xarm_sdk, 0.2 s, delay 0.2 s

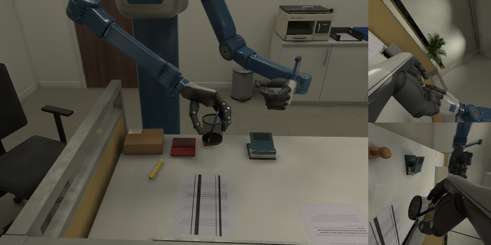R 745 333 941, 74 25 -62, -32 95 1, 73, tips 21 19 177, 29 113 178, 6 113 178, -18 108 172, -39 111 155. L 647 506 1065, 13 -99 6, -99 -13 -1, 27, tips 23 -33 154, 24 -100 156, 9 -61 105, -14 -57 94, -30 -55 85. Camera 1732 282 1546, -86 -5 -51, -5 100 -2
right.set_servo_cartesian([745.2, 332.5, 941.4, 179.4, 51.7, -161.8])
right.set_gripper_position(453)
right.move_thumb(21.2, 19.0, 176.6)
right.move_index(29.4, 113.5, 178.0)
right.move_middle(5.7, 112.6, 177.8)
right.move_ring(-17.7, 108.4, 172.1)
right.move_little(-39.2, 111.0, 155.4)
left.set_servo_cartesian([646.7, 506.5, 1065.4, -10.9, -86.4, 108.6])
left.set_gripper_position(167)
left.move_thumb(23.4, -32.7, 154.2)
left.move_index(23.7, -100.3, 156.2)
left.move_middle(8.7, -61.3, 105.4)
left.move_ring(-13.9, -57.3, 94.0)
left.move_little(-30.0, -55.5, 84.5)

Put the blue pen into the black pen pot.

right.set_servo_cartesian([755.8, 302.0, 906.8, 179.8, 52.2, -179.6])
right.set_gripper_position(362)
right.move_thumb(20.8, 32.5, 175.5)
right.move_index(29.9, 106.4, 176.8)
right.move_middle(5.9, 108.6, 176.8)
right.move_ring(-17.6, 107.1, 171.9)
right.move_little(-39.2, 110.8, 155.4)
left.set_servo_cartesian([622.3, 543.8, 1069.7, -8.0, -86.3, 114.7])
left.move_thumb(23.5, -32.4, 154.2)
left.move_middle(8.7, -61.4, 105.5)
left.move_ring(-13.9, -57.3, 93.3)
left.move_little(-30.5, -55.3, 84.5)
